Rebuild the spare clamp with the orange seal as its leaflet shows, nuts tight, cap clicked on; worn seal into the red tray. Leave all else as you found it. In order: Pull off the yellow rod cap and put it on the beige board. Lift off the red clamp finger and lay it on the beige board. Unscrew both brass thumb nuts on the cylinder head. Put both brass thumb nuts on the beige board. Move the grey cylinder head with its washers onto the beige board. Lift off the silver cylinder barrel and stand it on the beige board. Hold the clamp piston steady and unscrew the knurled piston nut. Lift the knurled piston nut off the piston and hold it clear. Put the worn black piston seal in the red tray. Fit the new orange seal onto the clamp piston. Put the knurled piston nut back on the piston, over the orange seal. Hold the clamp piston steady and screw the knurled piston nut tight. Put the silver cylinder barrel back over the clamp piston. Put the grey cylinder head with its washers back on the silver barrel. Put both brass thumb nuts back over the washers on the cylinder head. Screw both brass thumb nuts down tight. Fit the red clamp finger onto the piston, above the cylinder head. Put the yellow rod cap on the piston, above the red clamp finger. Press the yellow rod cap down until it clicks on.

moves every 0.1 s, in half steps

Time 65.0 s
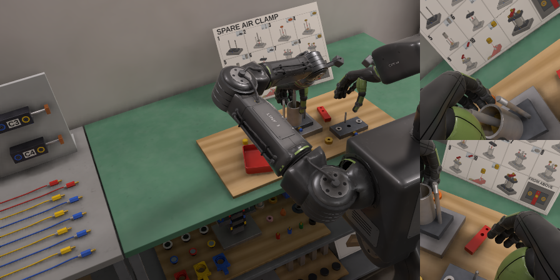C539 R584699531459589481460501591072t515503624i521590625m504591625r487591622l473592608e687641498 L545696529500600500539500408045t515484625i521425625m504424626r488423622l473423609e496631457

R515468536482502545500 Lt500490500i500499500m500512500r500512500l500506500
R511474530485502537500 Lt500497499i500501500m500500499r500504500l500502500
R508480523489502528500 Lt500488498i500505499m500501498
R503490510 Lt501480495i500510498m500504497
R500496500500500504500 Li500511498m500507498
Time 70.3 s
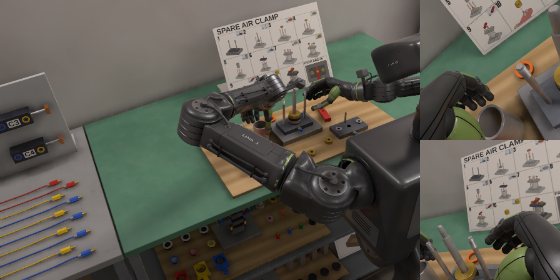C539 R556697531414550490478481596047t515516624i521578626m504578625r487579622l473581609e679674505 L516704520500600500540500408062t515492624i521415625m504415626r488414622l472412609e475639441

R475512492e476508512 L501452498500502500500
R468516489 L510438502507510499500
R468516489 L524436505514518497500
R468516487 L536448508520528497500e494488483
R470514488 L543458511527536498500
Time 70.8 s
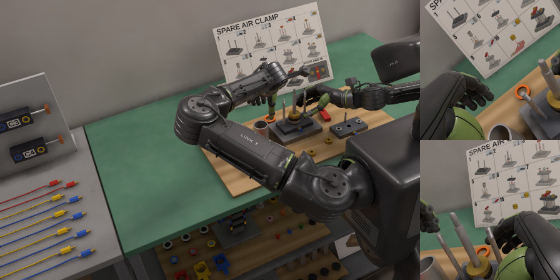C539 R547701528414550490478481596047t515516624i521578626m504578625r487579622l473581609e671678508 L522689522502599512524511403062t515492624i521415625m504415626r488414622l472412609e474634437

R472514489 L545466512529540497500
R473512491 L547466512530540495500
R483506493 L546468514530540495500
L546468514530540495500
L547468512527538496500
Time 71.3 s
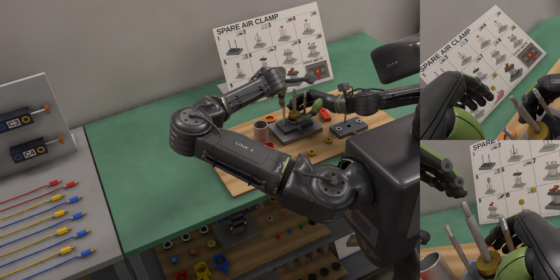C539 R543704527414550490478481596047t515516624i521578626m504578625r487579622l473581609e666682509 L535680527515592536488538408062t515492624i521415625m504415626r488414622l472412609e470639433

L545468512527536496500e494512498
L535476510523530496500
L525482508517522496500
L511490504510512497500
L504496500
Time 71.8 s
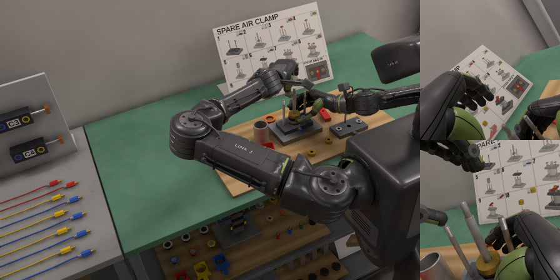C539 R543704527414550490478481596047t515516624i521578626m504578625r487579622l473581609e666682509 L542675530525585546471552420062t515492624i521415625m504415626r488414622l472412609e470641433

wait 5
L503498499
hold
hold
hold
Lt504498501i500496500m500499500
